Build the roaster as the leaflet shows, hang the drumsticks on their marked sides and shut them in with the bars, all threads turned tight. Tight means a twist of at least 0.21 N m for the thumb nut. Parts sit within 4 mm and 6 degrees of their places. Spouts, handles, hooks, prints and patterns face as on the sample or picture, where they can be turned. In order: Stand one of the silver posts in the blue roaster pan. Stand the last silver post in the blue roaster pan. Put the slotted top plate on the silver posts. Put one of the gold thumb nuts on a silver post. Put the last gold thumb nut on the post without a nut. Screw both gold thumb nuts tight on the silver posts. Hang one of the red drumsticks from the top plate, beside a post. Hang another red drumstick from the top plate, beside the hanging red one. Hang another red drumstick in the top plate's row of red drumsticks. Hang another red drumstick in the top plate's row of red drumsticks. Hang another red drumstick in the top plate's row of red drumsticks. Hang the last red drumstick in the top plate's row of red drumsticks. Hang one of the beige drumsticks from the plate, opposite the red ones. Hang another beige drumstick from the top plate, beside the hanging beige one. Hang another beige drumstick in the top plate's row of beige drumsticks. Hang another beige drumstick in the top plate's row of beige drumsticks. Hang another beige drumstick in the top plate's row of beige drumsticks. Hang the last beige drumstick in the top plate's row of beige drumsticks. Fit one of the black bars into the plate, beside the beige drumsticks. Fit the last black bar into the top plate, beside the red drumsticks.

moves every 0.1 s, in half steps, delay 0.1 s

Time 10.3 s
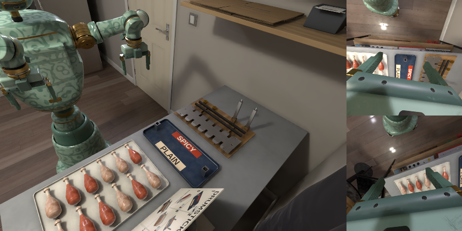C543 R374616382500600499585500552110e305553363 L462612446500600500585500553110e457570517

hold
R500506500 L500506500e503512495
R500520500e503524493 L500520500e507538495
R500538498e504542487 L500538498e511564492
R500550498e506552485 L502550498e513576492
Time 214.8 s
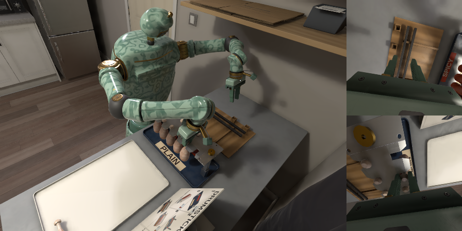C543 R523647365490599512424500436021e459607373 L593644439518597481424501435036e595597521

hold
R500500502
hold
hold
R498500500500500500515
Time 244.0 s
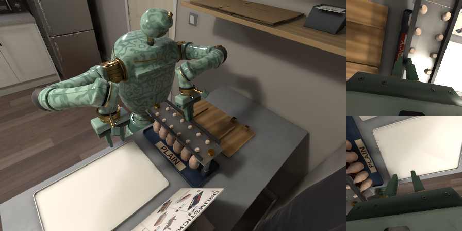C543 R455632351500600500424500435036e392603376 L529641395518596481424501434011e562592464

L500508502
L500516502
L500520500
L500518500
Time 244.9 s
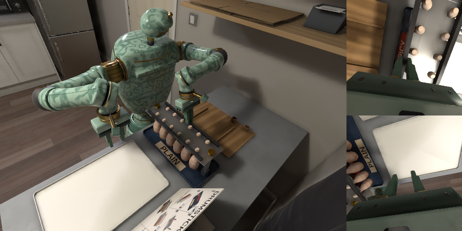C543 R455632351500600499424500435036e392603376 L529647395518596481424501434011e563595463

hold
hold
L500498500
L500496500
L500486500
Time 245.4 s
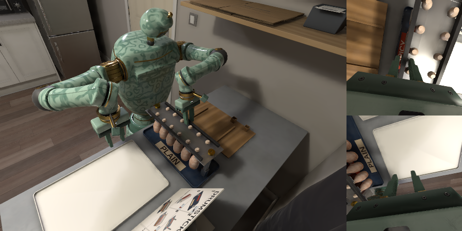C543 R455632351500600500424500435036e392603376 L529647395518596481424501434024e563595463

L500472502
L508450511
L517436522
L533438544
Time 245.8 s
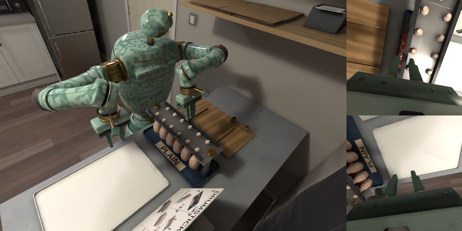C543 R454632351500600500424500435036e392603376 L531637397518596481425501434024e564589466

L545452560
L543468556
L530482540
L513490520
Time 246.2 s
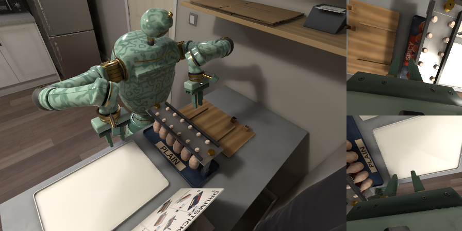C543 R455632351500600500424500435036e392603376 L539630409518596480425501434024e572585476

L503496508
hold
hold
hold
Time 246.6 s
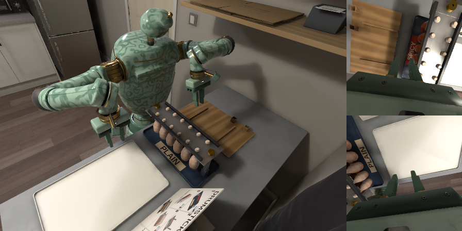C543 R455632351500600500424500435036e392603376 L539629409518596481425501434024e573584477

hold
hold
hold
hold
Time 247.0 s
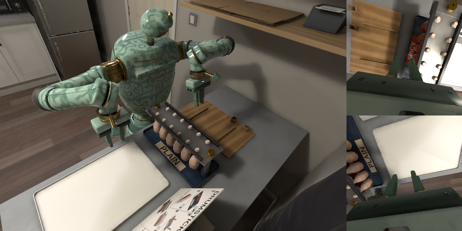C543 R455632351500600499424500435036e392603376 L539629409518596481425501434024e573584477

hold
hold
hold
hold
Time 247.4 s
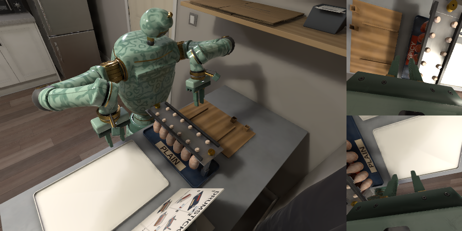C543 R455632351500600499424500435036e392603376 L539629409518596481425501434024e573584477

done
